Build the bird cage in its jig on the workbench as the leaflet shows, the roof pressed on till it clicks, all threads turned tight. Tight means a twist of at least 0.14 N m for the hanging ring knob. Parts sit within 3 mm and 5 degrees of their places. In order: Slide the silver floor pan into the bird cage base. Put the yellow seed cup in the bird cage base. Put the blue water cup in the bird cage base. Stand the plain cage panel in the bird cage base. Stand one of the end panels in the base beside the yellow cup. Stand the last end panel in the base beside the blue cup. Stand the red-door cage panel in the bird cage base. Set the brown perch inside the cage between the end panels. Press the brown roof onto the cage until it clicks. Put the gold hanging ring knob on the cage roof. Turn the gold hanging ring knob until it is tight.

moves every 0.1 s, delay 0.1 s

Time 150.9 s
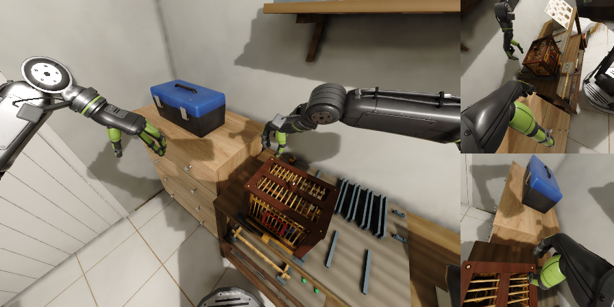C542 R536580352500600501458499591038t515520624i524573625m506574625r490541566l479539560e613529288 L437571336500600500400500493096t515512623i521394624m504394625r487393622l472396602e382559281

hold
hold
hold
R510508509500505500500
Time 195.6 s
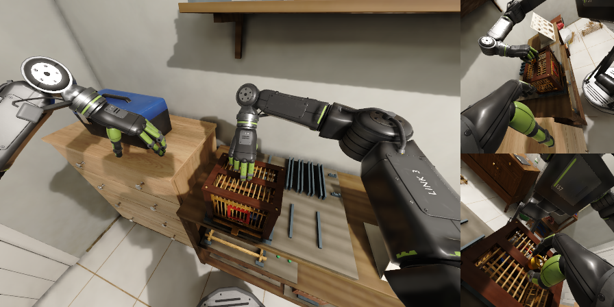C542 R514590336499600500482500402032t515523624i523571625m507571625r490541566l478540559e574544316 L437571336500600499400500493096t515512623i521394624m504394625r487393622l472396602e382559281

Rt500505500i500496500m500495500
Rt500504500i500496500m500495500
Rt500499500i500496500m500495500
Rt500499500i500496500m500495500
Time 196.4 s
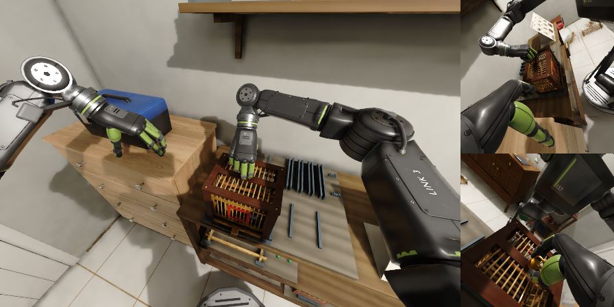C542 R514590335499600500482500402020t515526625i524562626m507563625r490541566l478540559e574544316 L437571336500600499400500493096t515512623i521394624m504394625r487393622l472396602e382559281

Rt501517495i499493497m499491497r500500497l501500498
Rt501518495i499492497m499490496
Ri499491497m500490496r500500497l501500497
Rr500500497
Rr500500497l500500498
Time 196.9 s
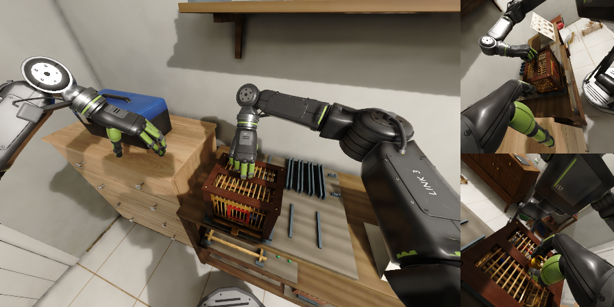C542 R514591335499600500482500402017t515529624i524561625m507562625r490541563l479540556e574544316 L437571336500600499400500493096t515512623i521394624m504394625r487393622l472396602e382559281

Rr500500497l500500498
hold
R501499499501507500500r500500497l500501498
R501499499501519500500e514497496
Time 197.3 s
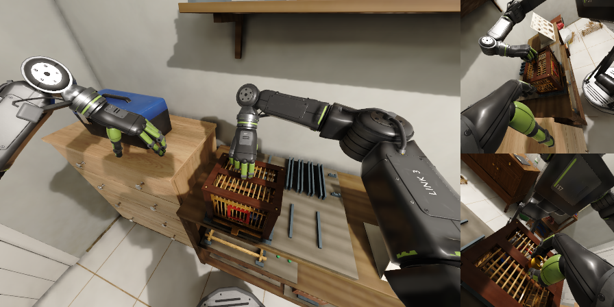C542 R514591335499600500482500402017t515528624i524560625m507561625r490540560l479540554e574544316 L437571336500600499400500493096t515512623i521394624m504394625r487393622l472396602e382559281

R501499500500532500500t501518495m499489496r500501497l500501498
R501499500500543500500l500501498
R501499500500549501500t501520494i498491497m499488495e539497484
R501499500501551501500t502523492i498490496m499487494r499501499l500501499
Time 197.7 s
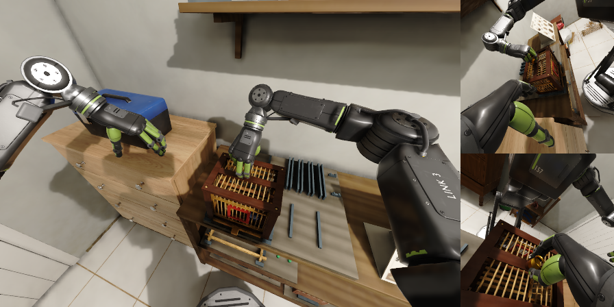C542 R514590336500600501442501419017t515529624i524560625m507562625r490541557l478541552e585544313 L437571336500600499400500493096t515512623i521394624m504394625r487393622l472396602e382559281

R501499500501551500500t502524492i498489496m499486494
R501499500500551500500r499502499e532485477
R501499500500549501500
R501499499501544501500e517473480
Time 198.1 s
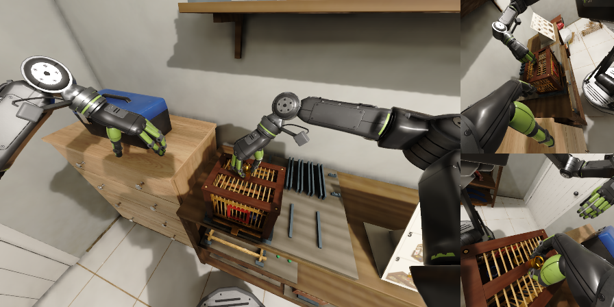C542 R514590336501600501401501490016t515529624i524560625m507561625r490543556l478542551e603537301 L437571336500600499400500493096t515512623i521394624m504394625r487393622l472396602e382559281

R502499499501541500500
R501499499500538500500
R501499499500535500500
R502499499500534500500t502522492i498491497m498487494
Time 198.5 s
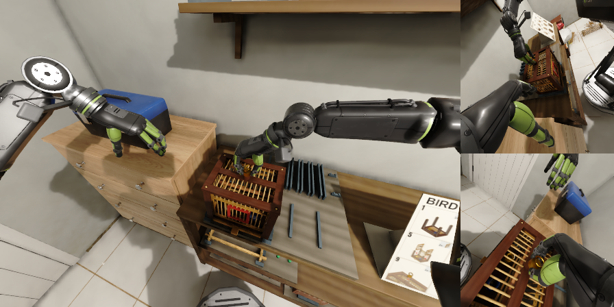C542 R514591336501600501412500547016t515529624i524560625m507561625r490543556l478542551e604525295 L437571336500600499400500493096t515512623i521394624m504394625r487393622l472396602e382559281

R502499499500536500500t501518495i498493498m498489496e492495504
R502499499500539499500t502520493i498491497m499488494e492509512
R502499499500543500500t502522493i498490497m500486494
R502499499500546500500t502523492i498489496
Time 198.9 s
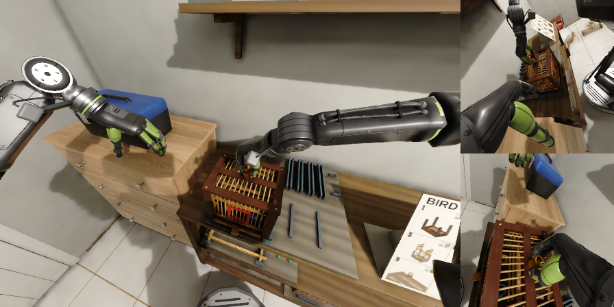C542 R514591336501600501450500586017t515529624i524561625m506562625r490543556l478542551e599525299 L437571336500600499400500493096t515512623i521394624m504394625r487393622l472396602e382559281

R501499499500546500500
R501499499500541500500t502521493i498490497m498486494e462488515
R502499499500535500500t505523492i498490497m498485493
R503498499500532500500t508523493i498491497
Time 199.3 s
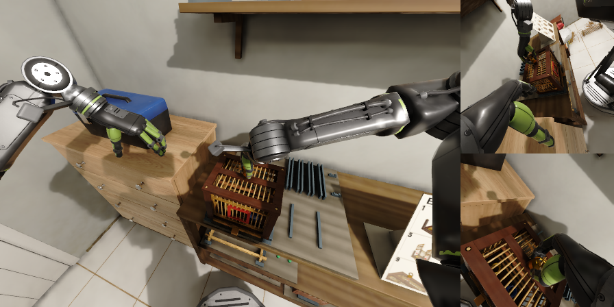C542 R514591336500600500510499599015t510530624i524559625m506562626r490543556l478542551e585520306 L437571336500600499400500493096t515512623i521394624m504394625r487393622l472396602e382559281

R503498499499529500500t510523493m500485493
R503499499499526499500t512523493e473490504
R503498498500521499500
R503498498500511500500
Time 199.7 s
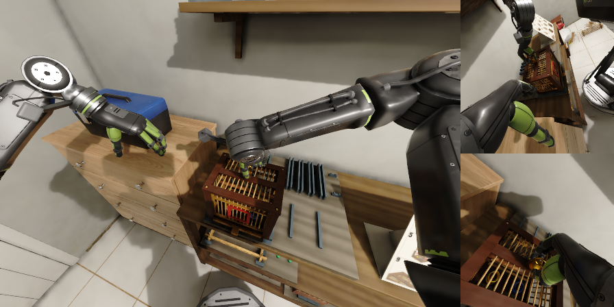C542 R514591336500600500549500587015t509530624i525558625m507562626r490543556l478542551e574517308 L437571336500600499400500493096t515512623i521394624m504394625r487393622l472396602e382559281

Rt513523492
R503498498499501500500t514523491m498484492
Rt514524492i497489496
Rm498487493
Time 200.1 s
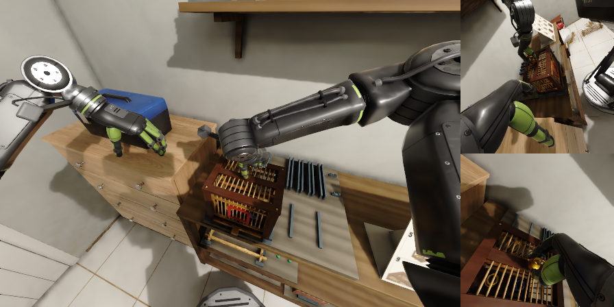C542 R515591336500600500554500584015t512529624i525560625m507560625r490543556l478542551e573517308 L437571336500600500400500493096t515512623i521394624m504394625r487393622l472396602e382559281

hold
Rt510521493i497490496m499490495
Rt504509498i499496498m500496498
Rt500499500i500501500m501501500
Rt500497500i501503500m501503500
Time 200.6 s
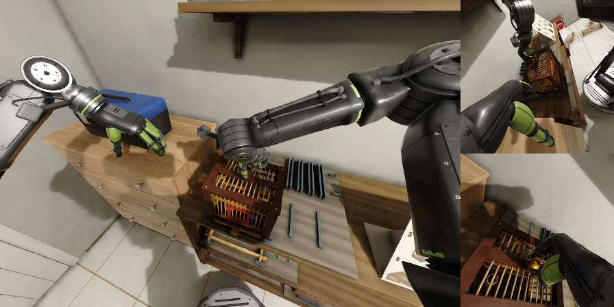C542 R515591336501600500553500584016t512529624i524561625m505560625r490543556l478542551e573517308 L437571336500600499400500493096t515512623i521394624m504394625r487393622l472396602e382559281

Rt501495500i500504500m501504500
R500499499t502490500i500513500m500512500r500498504l501498502
Rt503492500i499510500m500513500r500499504l500499503
Rt502496500m500508500r500498507l501498506
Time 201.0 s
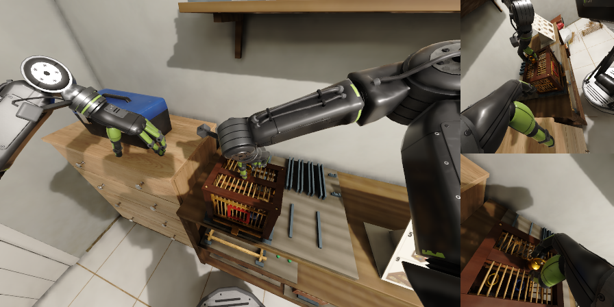C542 R514590336500600500554500584028t512523624i525567625m507566625r490542556l478542551e573517308 L437571336500600499400500493096t515512623i521394624m504394625r487393622l472396602e382559281

Rt502500500l500499504
Rm500499500r500500504
Rt501501500r500500502l500500502
Rr500500502
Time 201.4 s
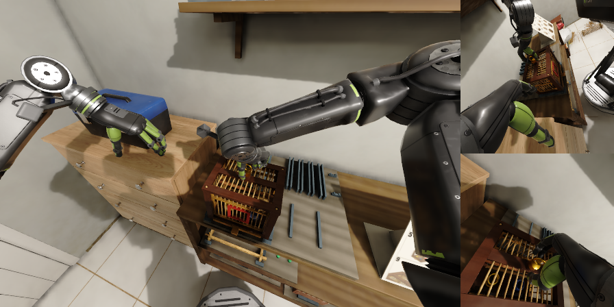C542 R514590336500600500554500584038t515520624i524573625m506573625r490541564l478540558e573517308 L437571336500600499400500493096t515512623i521394624m504394625r487393622l472396602e382559281

hold
Rr500500502l501500501
hold
R501498499
R501489499l500499501
R502476499
R506468497500498500500
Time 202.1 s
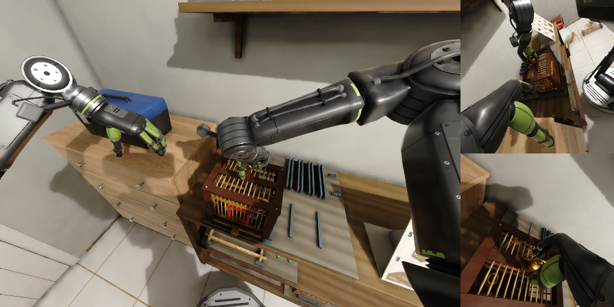C542 R514587336501600500554500584038t515520624i524573625m506573625r490541566l479539559e574515307 L437571336500600499400500493096t515512623i521394624m504394625r487393622l472396602e382559281

R512467493500495500500e518484485
R525473486500490500500
R538482480500484500500
R546488477500481500500
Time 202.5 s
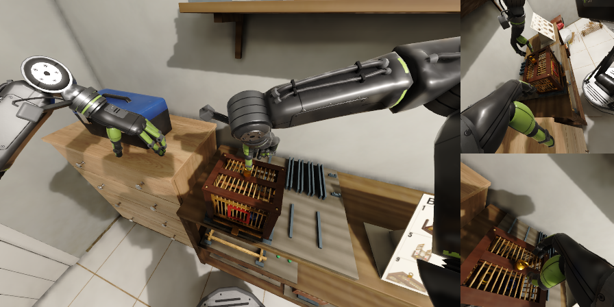C542 R520576333501600500547500588038t515520624i524573625m506573625r490541566l478539560e583511301 L437571336500600499400500493096t515512623i521394624m504394625r487393622l472396602e383559281

R548489476500481500500
R547489476500481500500
R545490476500481500500
R538491479499484500500e547532453
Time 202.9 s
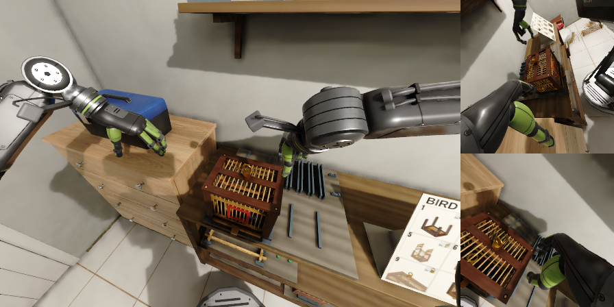C542 R542571322501600501517499599038t515520624i524573625m506573625r490541566l478539560e616522279 L437571336500600499400500493096t515512623i521394624m504394625r487393622l472396602e382559281

R530493484499487500500e533528460
R517496491500492500500
R506498496
hold
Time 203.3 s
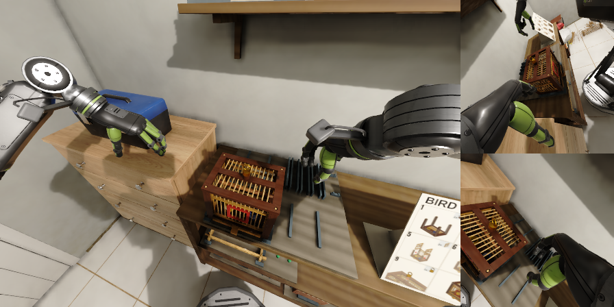C542 R552569317500600501500499600038t515520624i524573625m506573625r490541566l478539560e625530267 L437571336500600500400500493096t515512623i521394624m504394625r487393622l472396602e382559282

hold
hold
hold
hold
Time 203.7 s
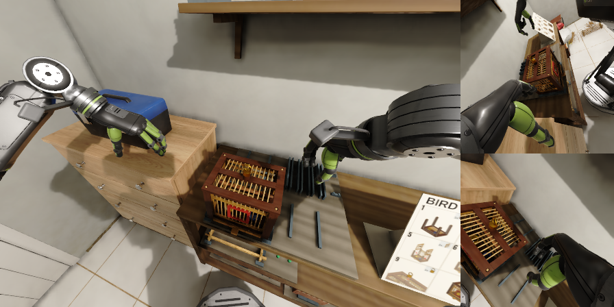C542 R553569316500600501501499600038t515520624i524573625m506573625r490541566l478539560e626530267 L437571336500600499400500493096t515512623i521394624m504394625r487393622l472396602e382559281

hold
hold
hold
hold
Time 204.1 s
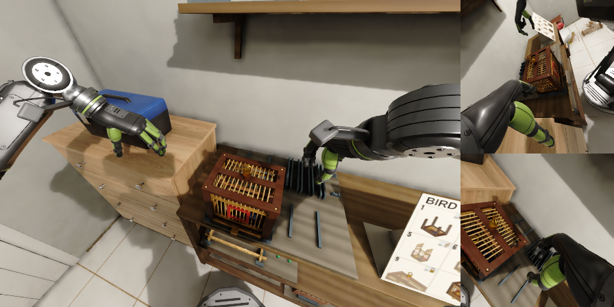C542 R552569316500600501501499600038t515520624i524573625m506573625r490541566l478539560e625530267 L437571336500600499400500493096t515512623i521394624m504394625r487393622l472396602e382559281

hold
R500499499
hold
hold
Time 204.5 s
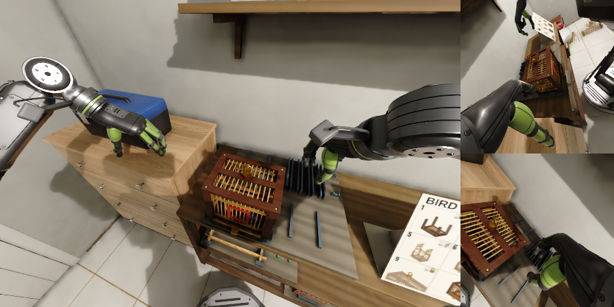C542 R552569317500600501501499600038t515520624i524573625m506573625r490541566l478539560e625530267 L437571336500600499400500493096t515512623i521394624m504394625r487393622l472396602e382559281

done
